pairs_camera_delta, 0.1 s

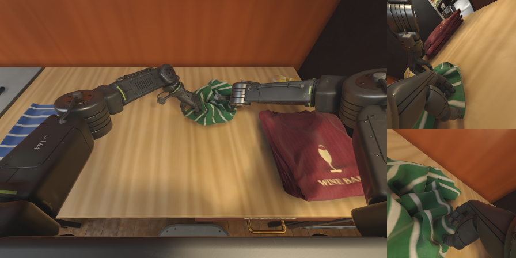R 176 -97 726, 0 54 84, 34 -79 51, 24, tips 12 21 104, 18 58 105, 3 58 106, -11 58 102, -23 61 92. L -14 -69 707, 1 54 84, -98 -15 10, 31, tips 13 -17 104, 18 -60 105, 3 -61 105, -11 -62 102, -24 -64 92. Base. Head 0 54. Camera 1328, 0 -58 -81

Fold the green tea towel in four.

R: position x=+0 y=+1 z=+2 rotation rx=+0.0 ry=+0.0 rz=-0.1 grip=-7 thumb thumb_x=+2 thumb_y=+9 thumb_z=-2 index index_x=+0 index_y=-4 index_z=-1 middle middle_x=+0 middle_y=-4 middle_z=-1 ring ring_x=+0 ring_y=-5 ring_z=+0 little little_x=+0 little_y=-5 little_z=+0 | L: position x=-1 y=+3 z=+3 rotation rx=-0.1 ry=-0.1 rz=+0.1 grip=-9 thumb thumb_x=+0 thumb_y=-9 thumb_z=-2 index index_x=+0 index_y=+4 index_z=+0 middle middle_x=+0 middle_y=+3 middle_z=-1 ring ring_x=+0 ring_y=+5 ring_z=+0 little little_x=+0 little_y=+5 little_z=+0 | base forward=+0 left=+0 turn_left=+0.0 | head pan=-0.1 tilt=+0.0
